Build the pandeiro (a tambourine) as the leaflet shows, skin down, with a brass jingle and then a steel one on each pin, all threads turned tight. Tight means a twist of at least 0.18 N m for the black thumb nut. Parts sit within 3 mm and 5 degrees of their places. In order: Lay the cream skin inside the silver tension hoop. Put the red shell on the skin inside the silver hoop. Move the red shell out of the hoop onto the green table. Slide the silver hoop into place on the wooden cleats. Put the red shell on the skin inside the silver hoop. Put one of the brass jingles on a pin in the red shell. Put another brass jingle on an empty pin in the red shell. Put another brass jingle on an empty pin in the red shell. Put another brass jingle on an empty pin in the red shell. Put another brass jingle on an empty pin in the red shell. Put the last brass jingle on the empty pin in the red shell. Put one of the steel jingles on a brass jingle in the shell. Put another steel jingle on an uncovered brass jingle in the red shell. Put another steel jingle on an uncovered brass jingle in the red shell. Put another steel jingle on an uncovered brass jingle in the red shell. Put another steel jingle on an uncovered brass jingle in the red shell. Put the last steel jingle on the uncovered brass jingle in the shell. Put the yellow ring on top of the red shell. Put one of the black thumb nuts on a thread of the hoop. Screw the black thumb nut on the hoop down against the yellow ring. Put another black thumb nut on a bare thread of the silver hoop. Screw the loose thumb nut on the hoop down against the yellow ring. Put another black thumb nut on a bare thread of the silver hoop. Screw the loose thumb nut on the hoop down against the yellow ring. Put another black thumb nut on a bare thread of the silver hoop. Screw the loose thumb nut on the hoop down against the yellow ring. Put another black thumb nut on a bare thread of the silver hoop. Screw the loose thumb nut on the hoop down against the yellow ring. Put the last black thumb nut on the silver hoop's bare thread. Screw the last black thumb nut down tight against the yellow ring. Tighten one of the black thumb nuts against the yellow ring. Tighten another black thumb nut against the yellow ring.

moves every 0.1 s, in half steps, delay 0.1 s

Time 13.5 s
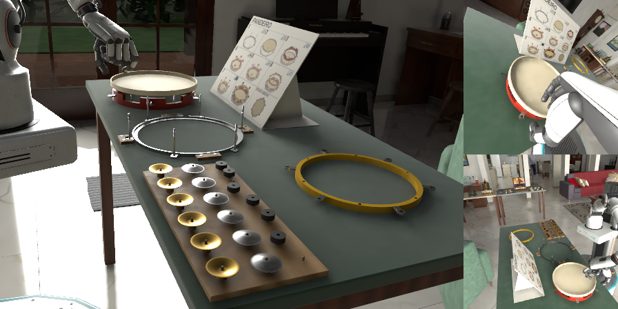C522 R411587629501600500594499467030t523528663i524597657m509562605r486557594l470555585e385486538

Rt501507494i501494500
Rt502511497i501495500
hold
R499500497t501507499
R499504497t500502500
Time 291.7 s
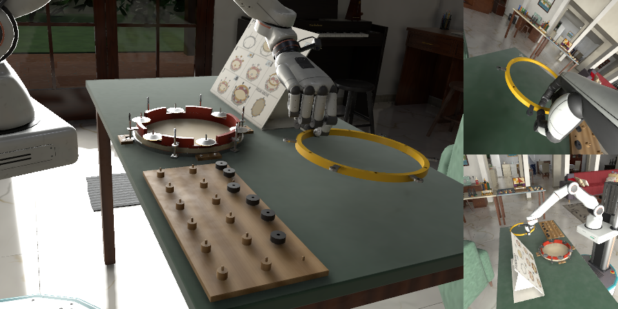C522 R552583497507599486545484412000t522553654i526578657m509564589r486561579l469560572e447469492

R421474538501488498500
R411490544501488498500
R413496544500486500500t506516492
R412498542500486500500
R411498544500486500500
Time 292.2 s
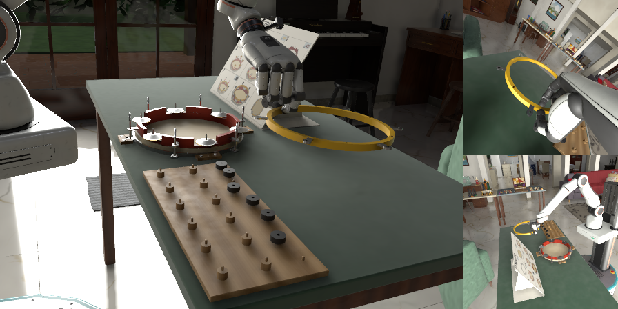C522 R530578508511599488556484418000t523553654i526578657m509564589r486561579l469560572e431457492

R411498544502484501500
R411500544502484501500
R409500543503484499500
R411500544502484501500
R412498542502486501500
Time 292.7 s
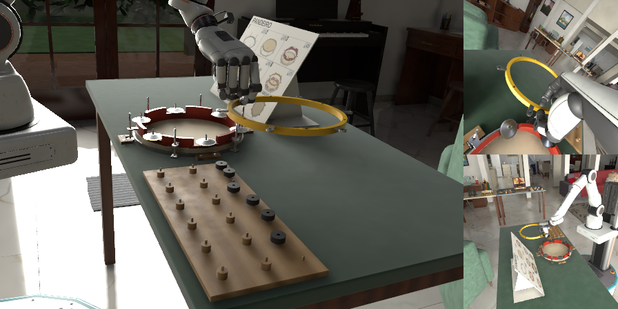C522 R506577521514599491567484428000t523553654i526578657m509564589r486561579l469560572e416451490

R411498544502486501500
R411500544502486501500
R414500542504488501500
R413498544503490503500
R413498544501492503500
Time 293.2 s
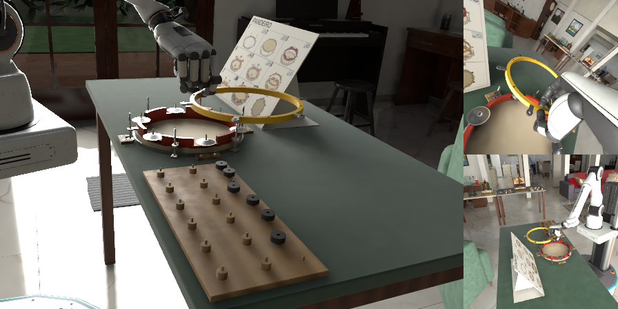C522 R482577533516599495575485436000t523553654i526578657m509564589r486561579l469560572e405448489

R410500545499494502500
R413500544
R415502543501498503500
R420508542
R438524531t507516493
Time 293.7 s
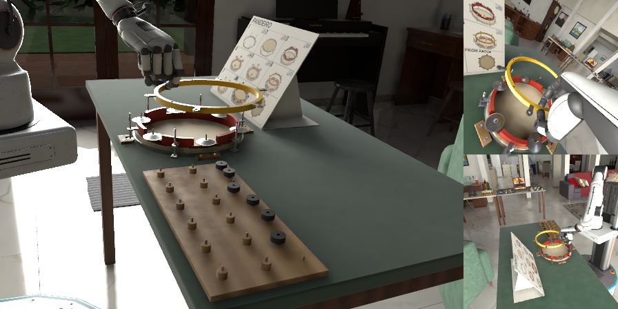C522 R458578546516599496578485439000t523553654i526578657m509564589r486561579l469560572e398448493

R460538521
R480540511
R492530504
R498514499
R501502498
